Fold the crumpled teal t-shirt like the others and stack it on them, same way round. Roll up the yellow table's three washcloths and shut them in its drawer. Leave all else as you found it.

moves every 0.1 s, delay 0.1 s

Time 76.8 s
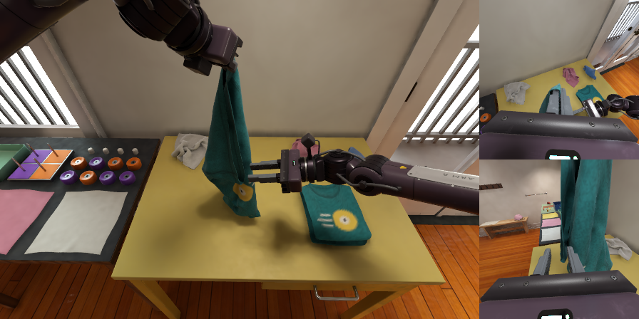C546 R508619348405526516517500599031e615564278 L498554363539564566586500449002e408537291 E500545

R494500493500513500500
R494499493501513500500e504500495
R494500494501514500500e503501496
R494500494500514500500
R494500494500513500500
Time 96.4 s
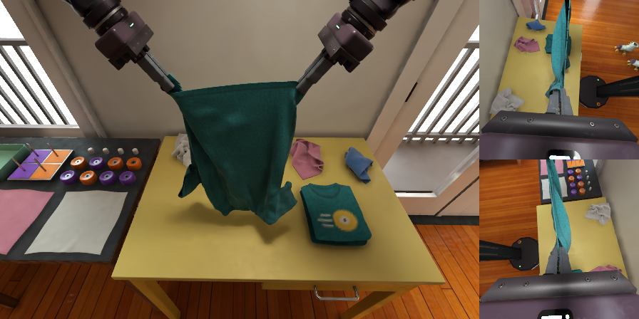C546 R532561353447585502505500600002e597516279 L467561354553585501502500400002e408513278 E500545

hold
hold
hold
hold
hold
hold
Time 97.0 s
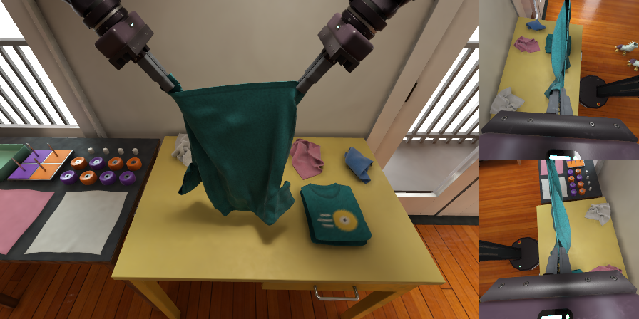C546 R532561353447585502505500600002e597516279 L467561354553585501502500400002e408513278 E500545

hold
hold
hold
hold
hold
hold
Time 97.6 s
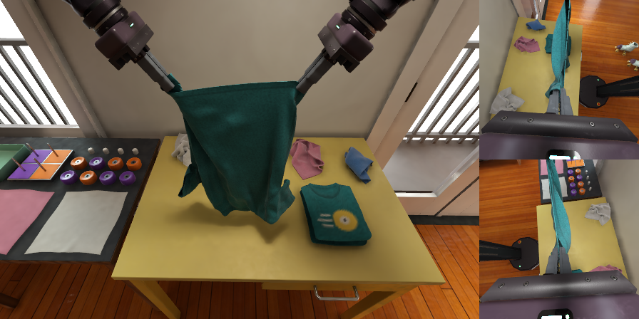C546 R532561353447585502505500600002e597516279 L467561354553585501502500400002e408513278 E500545

hold
hold
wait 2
R497498498504495500500 L502507498500500498500
R494497498507490500500 L505514498500500495500
R492497499508488500500 L506517498500500494500
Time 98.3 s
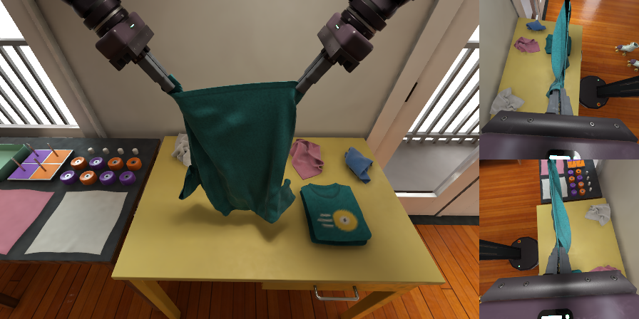C546 R531561353447585503502498600002e596515279 L467562354554584501502500400002e407515278 E500545

R491497499508488500500 L505516498500500494500
R492496498508488501500 L506516498500500494500
R493496498507488501500 L507515498501500494500
R493496498508488500500 L507516498501500494500
R493496498508488500500 L506516498500500494500
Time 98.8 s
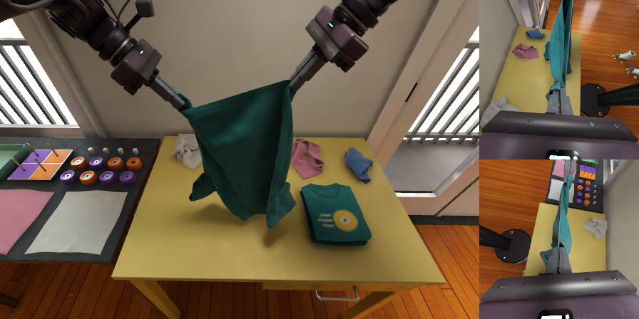C546 R527559353446584503479483596002e595514279 L471571354563578501502500400002e399525279 E500545

R493497498508488501500 L506516498500500494500
R493497499508488501500 L507516498500500494500
R493497499508488500500 L507516498500500494500
R493496498508489500500 L507515499501500494500
R493496498507489500500 L506515498501500494500
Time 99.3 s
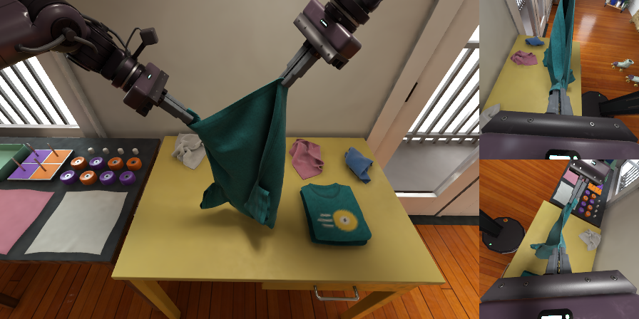C546 R522558353445583503456468584002e593512279 L475582354572569501502499400002e393537279 E500545

R493496498508488500500 L506516498500500494500
R493497498508488501500 L506516498500500494500
R493497499508488501500 L507516498500500494500
R494497499508488500500 L507516498500500494500e499512502
R494496498508489500500 L506515499501500494500
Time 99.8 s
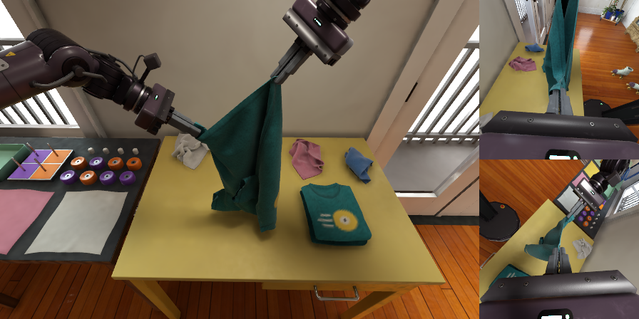C546 R519556353444583502440457568002e592511279 L478590354579562501502499400002e391544279 E500545

R493496498507489501500 L506515498501500495500
R493496498507488501500 L507516498500500495500
R493497498508488500500 L507516499500500494500
R493497499508488500500 L506516499500500494500
R493496498508488500500 L506515498501500494500
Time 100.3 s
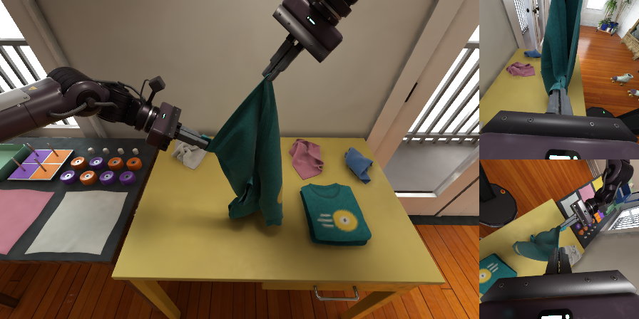C546 R514555353443582501427449546002e589510279 L482599354585553501502500400002e390551279 E500545

R494496498508488500500 L506515498501500494500
R494496498508488501500 L506516498500500494500
R494497498507489501500 L506515499500500495510
R497497498 L504509499500499497508
R500498499502498500500
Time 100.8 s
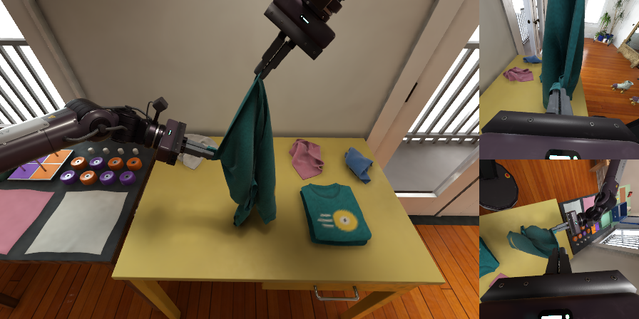C546 R510553353443582500420444519002e587508279 L485609353590543501502500400002e390560280 E500545

hold
hold
L501499498501500500497
hold
L501500499500500500505
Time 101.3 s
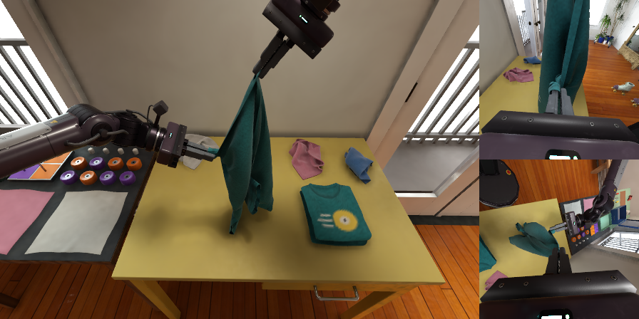C546 R510553353443582501419443518002e587508279 L485609353591542502502500400004e389560279 E500545

hold
hold
hold
hold
L500499499500500500510
